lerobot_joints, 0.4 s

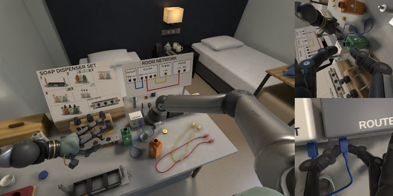R joints 68 38 -96 86 -47 -37 -140, 640 -217 830, 48 -5 -88, -7 -100 2, 8, tips 0 -13 143, 23 87 141, 0 13 146, -23 83 143. L joints 49 62 -66 120 -36 6 67, 474 65 1021, 20 -83 -52, -25 47 -84, 21, tips 0 20 145, 23 -100 132, 0 -19 147, -23 -100 132. Torso joints 809. Base. Camera 129 -27 1542, 70 -24 -67, -33 -95 0
{"right_j1.pos": 68.0, "right_j2.pos": 38.3, "right_j3.pos": -96.3, "right_j4.pos": 86.4, "right_j5.pos": -46.8, "right_j6.pos": -37.3, "right_j7.pos": -140.0, "right_grip.pos": 6, "right_thumb_x.pos": 0.0, "right_thumb_y.pos": -12.8, "right_thumb_z.pos": 143.5, "right_index_x.pos": 23.0, "right_index_y.pos": 87.5, "right_index_z.pos": 141.1, "right_middle_x.pos": 0.0, "right_middle_y.pos": 12.6, "right_middle_z.pos": 146.0, "right_ring_x.pos": -23.0, "right_ring_y.pos": 82.8, "right_ring_z.pos": 143.3, "left_j1.pos": 49.1, "left_j2.pos": 62.1, "left_j3.pos": -66.2, "left_j4.pos": 120.1, "left_j5.pos": -35.5, "left_j6.pos": 6.5, "left_j7.pos": 66.7, "left_grip.pos": 17, "left_thumb_x.pos": 0.0, "left_thumb_y.pos": 20.3, "left_thumb_z.pos": 144.7, "left_index_x.pos": 23.0, "left_index_y.pos": -99.7, "left_index_z.pos": 131.8, "left_middle_x.pos": 0.0, "left_middle_y.pos": -18.6, "left_middle_z.pos": 146.5, "left_ring_x.pos": -23.0, "left_ring_y.pos": -99.7, "left_ring_z.pos": 131.8, "t1.pos": 808.5, "forward.pos": 0.0, "left.pos": 0.0, "turn_left.pos": 0.0}

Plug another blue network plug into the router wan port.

{"right_j1.pos": 67.9, "right_j2.pos": 39.1, "right_j3.pos": -96.3, "right_j4.pos": 88.0, "right_j5.pos": -46.1, "right_j6.pos": -38.5, "right_j7.pos": -139.6, "right_grip.pos": 0, "right_thumb_x.pos": 0.0, "right_thumb_y.pos": 14.8, "right_thumb_z.pos": 128.0, "right_index_x.pos": 23.0, "right_index_y.pos": 88.7, "right_index_z.pos": 140.6, "right_middle_x.pos": 0.0, "right_middle_y.pos": -27.8, "right_middle_z.pos": 118.5, "right_ring_x.pos": -23.0, "right_ring_y.pos": 83.0, "right_ring_z.pos": 143.2, "left_j1.pos": 49.1, "left_j2.pos": 62.1, "left_j3.pos": -66.2, "left_j4.pos": 120.1, "left_j5.pos": -35.5, "left_j6.pos": 6.5, "left_j7.pos": 66.7, "left_grip.pos": 17, "left_thumb_x.pos": 0.0, "left_thumb_y.pos": 20.1, "left_thumb_z.pos": 144.9, "left_index_x.pos": 23.0, "left_index_y.pos": -103.3, "left_index_z.pos": 128.3, "left_middle_x.pos": 0.0, "left_middle_y.pos": -17.9, "left_middle_z.pos": 146.3, "left_ring_x.pos": -23.0, "left_ring_y.pos": -103.2, "left_ring_z.pos": 128.3, "t1.pos": 808.6, "forward.pos": 0.2, "left.pos": 0.0, "turn_left.pos": 0.0}
